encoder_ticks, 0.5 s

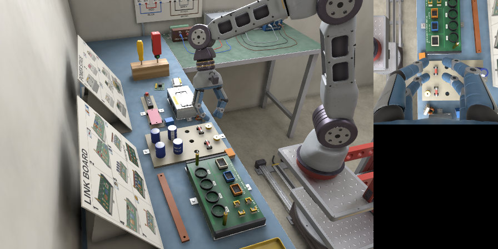R joints 28 11 105 23 78 -35, 738 -114 158, -1 43 -90, 100 0 -1, 25, tips 18 -21 147, 18 21 147, -18 21 147, -18 -21 147. Torso joints 233. Base. Camera 1037 591 715, -23 -75 -62, -96 29 0
2364,2171,3244,2305,2934,1645,25,18,-21,147,18,21,147,-18,21,147,-18,-21,147,233,0,0,2048

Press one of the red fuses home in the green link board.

2364,2170,3240,2304,2938,1646,26,18,-21,147,18,21,147,-18,21,147,-18,-21,147,181,0,0,2048
